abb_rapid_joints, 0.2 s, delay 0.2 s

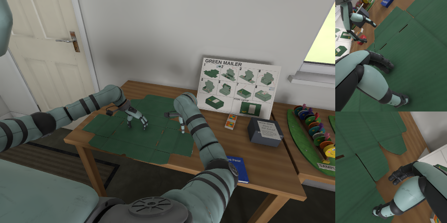R joints 61 36 -29 81 65 -99 54, 653 -199 794, -11 -12 -99, 98 15 -12, 58, tips 13 4 105, 18 74 105, 3 75 105. L joints 69 25 -36 65 99 -85 -20, 611 28 775, 0 0 -100, -18 98 0, 58, tips 12 -4 105, 19 -76 105, 3 -74 105. Torso joints 155. Base. Camera 42 -263 1323, 79 19 -58, 26 -97 3
T_ROB_R: MoveAbsJ [61.5,35.8,-29.1,80.7,64.6,-98.6,54.1], vmax, fine, tool0;
T_ROB_R: g_MoveTo 58.4;
T_ROB_R: Set_thumb [12.9,3.7,104.8];
T_ROB_R: Set_index [17.5,74.5,105.4];
T_ROB_R: Set_middle [3.5,74.9,105.1];
T_ROB_L: MoveAbsJ [69.2,24.6,-36.2,64.7,99.0,-85.0,-19.6], vmax, fine, tool0;
T_ROB_L: g_MoveTo 58.1;
T_ROB_L: Set_thumb [11.8,-4.4,104.7];
T_ROB_L: Set_index [18.6,-75.6,105.2];
T_ROB_L: Set_middle [3.3,-74.5,104.8];
Set_torso [155.5];
Set_base [0.0,0.0,0.0];

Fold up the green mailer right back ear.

T_ROB_R: MoveAbsJ [60.2,34.8,-30.0,79.3,61.9,-95.2,52.8], vmax, fine, tool0;
T_ROB_R: g_MoveTo 58.5;
T_ROB_R: Set_thumb [13.0,3.6,104.8];
T_ROB_R: Set_index [17.7,74.9,105.5];
T_ROB_R: Set_middle [3.5,74.5,105.6];
T_ROB_L: MoveAbsJ [67.9,24.5,-36.3,65.0,97.7,-83.7,-20.2], vmax, fine, tool0;
T_ROB_L: g_MoveTo 58.6;
T_ROB_L: Set_thumb [14.0,-5.2,105.1];
T_ROB_L: Set_index [18.0,-75.2,105.3];
T_ROB_L: Set_middle [2.8,-76.9,106.7];
